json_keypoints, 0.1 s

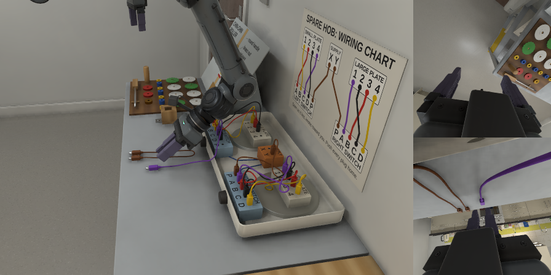R 12 -486 50, -70 22 -68, -31 -95 0, 17. L 215 239 215, 0 0 -100, 0 -100 0, 94. Base. Camera -260 -1206 589, 42 73 -54, 87 -49 1
{"right": {"points": [96.3, -512.3, 131.2, 18.0, -468.2, 49.5, 6.8, -503.1, 49.7]}, "left": {"points": [214.6, 238.5, 335.2, 214.6, 181.5, 215.2, 214.6, 295.5, 215.2]}, "base": [0.0, 0.0, 0.000]}

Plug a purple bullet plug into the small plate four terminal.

{"right": {"points": [93.3, -512.2, 128.2, 15.3, -467.8, 46.5, 3.9, -502.7, 46.7]}, "left": {"points": [214.4, 238.5, 335.1, 214.4, 181.5, 215.1, 214.5, 295.5, 215.1]}, "base": [-0.1, -0.1, 0.000]}
